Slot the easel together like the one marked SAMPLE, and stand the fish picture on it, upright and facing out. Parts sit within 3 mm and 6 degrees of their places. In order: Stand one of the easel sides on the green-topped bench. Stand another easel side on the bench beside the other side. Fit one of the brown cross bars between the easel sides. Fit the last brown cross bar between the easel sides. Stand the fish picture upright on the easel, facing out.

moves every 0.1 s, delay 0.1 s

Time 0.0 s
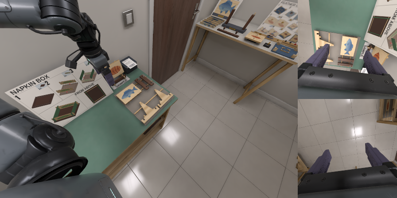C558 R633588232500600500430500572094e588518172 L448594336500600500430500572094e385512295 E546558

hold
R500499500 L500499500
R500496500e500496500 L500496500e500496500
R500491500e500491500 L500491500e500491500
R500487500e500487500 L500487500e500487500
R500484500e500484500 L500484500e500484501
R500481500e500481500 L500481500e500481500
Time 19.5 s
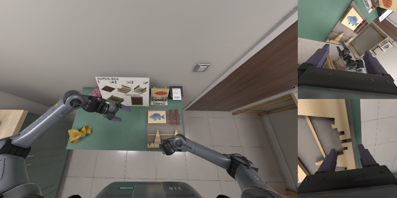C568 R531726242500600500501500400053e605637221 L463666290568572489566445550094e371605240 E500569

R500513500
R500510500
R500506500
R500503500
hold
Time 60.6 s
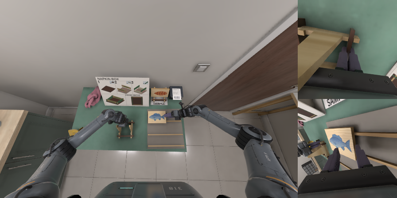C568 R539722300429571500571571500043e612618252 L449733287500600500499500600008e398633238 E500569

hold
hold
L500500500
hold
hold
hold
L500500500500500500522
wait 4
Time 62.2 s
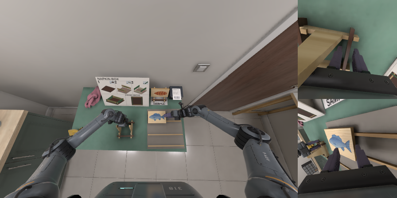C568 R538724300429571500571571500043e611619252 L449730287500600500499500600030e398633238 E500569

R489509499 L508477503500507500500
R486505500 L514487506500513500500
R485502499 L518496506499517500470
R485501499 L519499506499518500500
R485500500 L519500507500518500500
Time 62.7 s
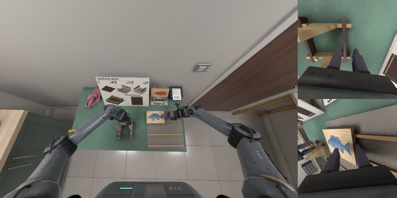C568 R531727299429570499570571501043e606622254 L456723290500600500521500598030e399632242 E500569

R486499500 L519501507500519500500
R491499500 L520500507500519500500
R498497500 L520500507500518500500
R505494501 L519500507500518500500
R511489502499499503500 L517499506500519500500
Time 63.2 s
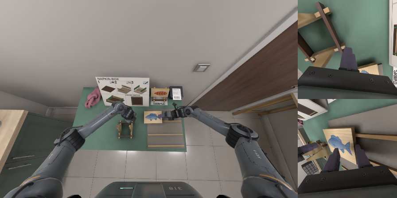C568 R526726299429570499570571501043e604623254 L466723294500600500554500584000e407632250 E500569

R512486504499499507500 L515498504500519499500
R508487507499498512500 L514497503500518499500
R504488507498497515500 L514497503500518500500
R502487509497497517500 L515497504500519500500
R502488509498497516500 L514497504500519500500
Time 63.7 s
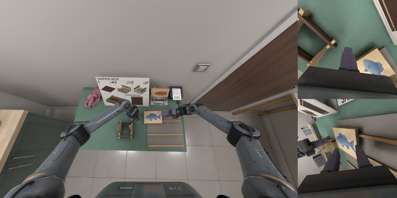C568 R531719302417555494555584501043e605621256 L475722296500600500581500559000e414630257 E500569

R501492506498498512500 L513497503500518500500
R501495503499499507500 L514497503500518500500
R500497502500499503500 L514497503500518500500
L514496504500518500500
R500500500 L514497503500519500500
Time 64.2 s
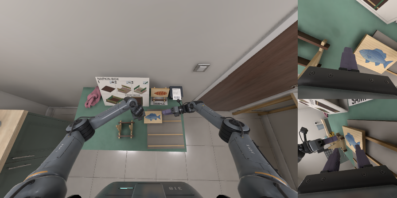C568 R532715305409541491541591501043e597622261 L483720298500600500596500527000e420628263 E500569

L513499503500518500500
L511504502500514500500
L507509502500509500500
L504511501
L501509500500501500500
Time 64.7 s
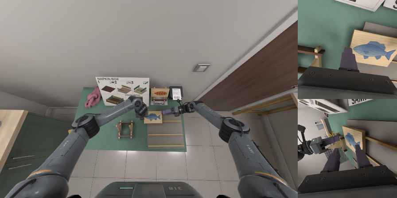C568 R532715305409541491541591501043e597622261 L488722299500600500600500501000e426626267 E500569

hold
hold
hold
L501504500
L502508500
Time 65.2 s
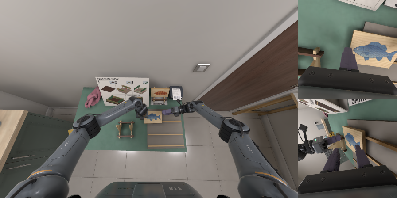C568 R532715305409541491541591501043e597622261 L488724299500600500600500501000e427626266 E500569

L504510500500501500500
L504511501
L502510501
L500507500
L499505500
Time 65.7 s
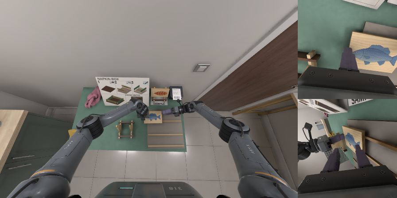C568 R532715305409541491541591501043e597622261 L490729299500600500600500500000e431627266 E500569

L500505500
L500505500
R500500500 L500505500
L500504500
L500503499
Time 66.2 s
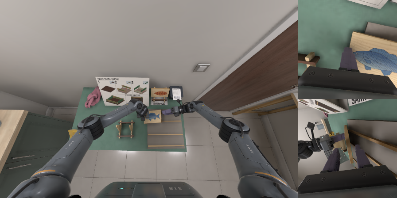C568 R532715305409541491541591501043e597622261 L489732300500600500600500500000e432628266 E500569

hold
hold
hold
R497500499500500499500
R493500499500500498500
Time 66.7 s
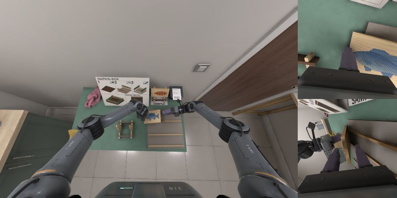C568 R531715305409541491541591501043e597622261 L489732299500600500600500500000e432628265 E500569

R488501498499500497500
R485503497499500497500
R484505497500500498500
R486506498
R489505499
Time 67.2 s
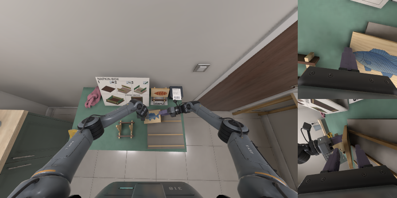C568 R524717304411545491545589500043e596623260 L489732299500600500600500500000e432628265 E500569

R494503499
R498502500
hold
L501500500
R500499500500500500460
R500499500500500500460
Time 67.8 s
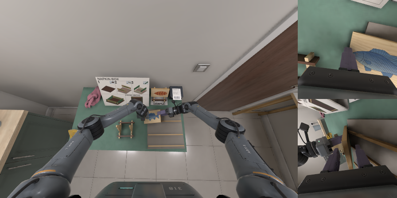C568 R522718304411545491545589500043e594624261 L489732299500600500600500500000e432628265 E500569

R500500500500500500460
hold
R501500500500500500461 L501500500500500499500
hold
L500501500
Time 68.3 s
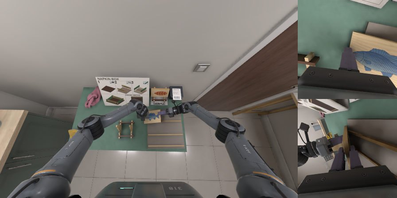C568 R522718304411545491545589500012e594624261 L489732299500600500600500500000e431628265 E500569

R500500500
L499499500
L497493500
R501498500 L493484500
R503492500 L485473499500500499500
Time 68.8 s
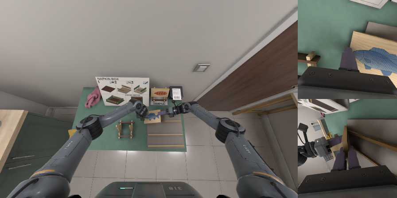C568 R522718304411545491545589500011e594624261 L488730299501600500600499500000e430627265 E500569

R504487500 L477465497500500498500
R503482496503499501500 L470463495500500496500
R500479491506498502500 L465464492500500494500
R494481484510497504500 L462465490499500493500
R486483480513497506500 L461465490499500493500
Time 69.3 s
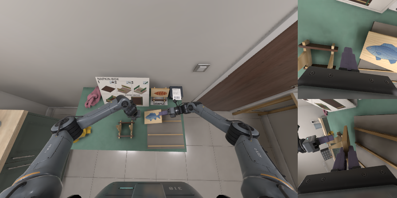C568 R523710301411545492544589507011e604621257 L473711296508600501600492500000e408622263 E500569

R483484477515497506500 L461465490499500493500
R483485476516496506500 L461465490499500493500
R483485476516496506500 L462465490500500492500
R483485476516496506500 L464467491500500493500
R483485475516496506500 L472474493499500495500
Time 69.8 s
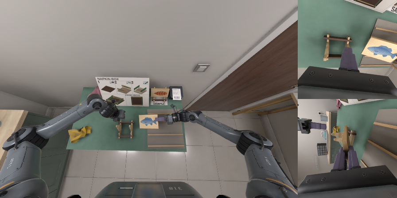C568 R513701288407537498533587537011e614621246 L452691291522598501598478501000e381610251 E500569

R483485476516496506500 L482482496499500496500
R484485476516496506500 L491491497
R483486477516496506500
R480490480516496506500
R475494484515496506500
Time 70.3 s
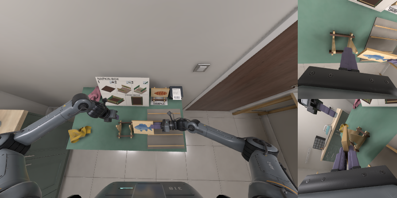C568 R504693275404527501521573565011e617622240 L445684289526597500597474501000e371602244 E500569

R469500489515496506500
R465506495516496506500
R463508496516496506500
R463509497516497506500
R463509497516497505500
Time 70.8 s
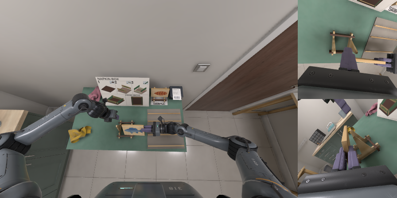C568 R485695270401516500508552585011e606630241 L445684289526597500597474501000e372602244 E500569

R463509497516496505500
R467509498514496505500
R473511500512497504500
R483513502508499502500 L500500500
R492514505504500501500
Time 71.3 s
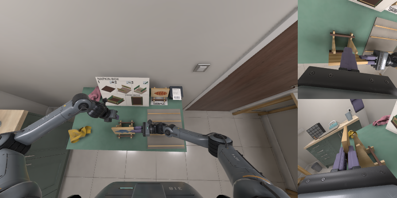C568 R468701270400508496499528596011e587637245 L445684289526597500597474501000e372602244 E500569

R498512504
R499508503
R500504502
hold
hold
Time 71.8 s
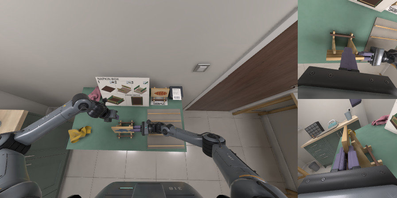C568 R466706271400507497499526597011e581639246 L445684289526597500597474501000e372602244 E500569

R500500500
R500502501
R500503502
R500503503501500500500
R501503503
R501504501
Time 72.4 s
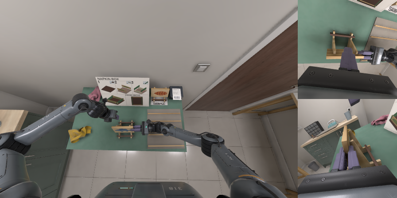C568 R466707272400508497499525597011e579639246 L445684289526597500597474501000e372602244 E500569

R500504499
R500504498
R500504499
R500504499
R499503499
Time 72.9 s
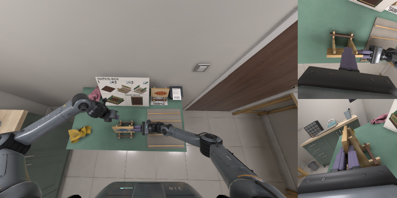C568 R467709272400508497499525597011e578640246 L445684289526597500597474501000e372602244 E500569

R500504499
R500504499
hold
hold
hold
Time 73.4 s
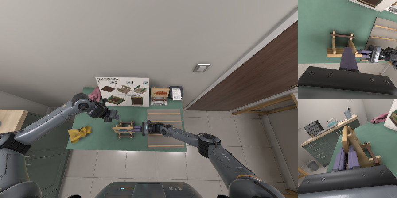C568 R467711272400508497499525597011e576640245 L445684289526597500597474501000e372602244 E500569

R500501500500500500521
hold
hold
hold
hold
hold
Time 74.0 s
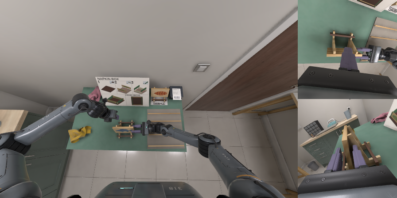C568 R467711272400508497499525597032e576640245 L445684289526597500597474501000e372602244 E500569

R503499500
R507499500
R515499501
R523498501
R529493501
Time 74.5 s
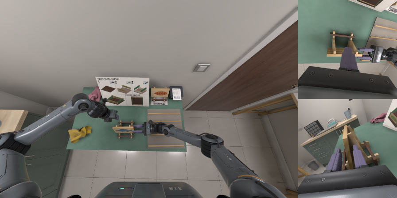C568 R471711272400508497499525597032e579640245 L445684289526597500597474501000e372602244 E500569

R531486501
R526483501
R519484501
R511489500
hold
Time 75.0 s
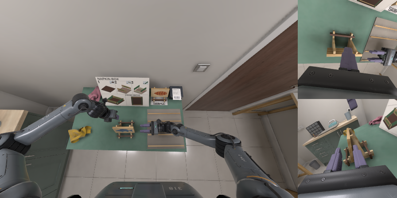C568 R485703272400508497499525597032e595634245 L445684289526597500597474501000e372602244 E500569

R500499500
hold
hold
hold
hold
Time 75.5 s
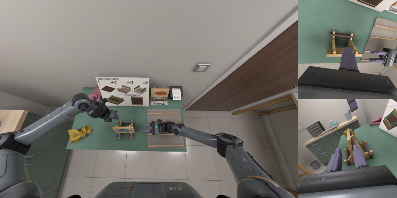C568 R485703272400508497499525597032e596634245 L445684289526597500597474501000e372602244 E500569

hold
hold
hold
hold
hold
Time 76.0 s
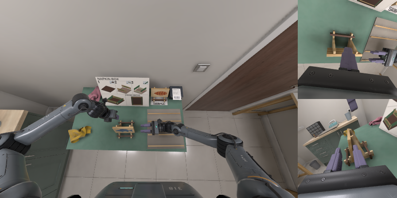C568 R485703272400508497499525597032e596634245 L445684289526597500597474501000e372602244 E500569

done
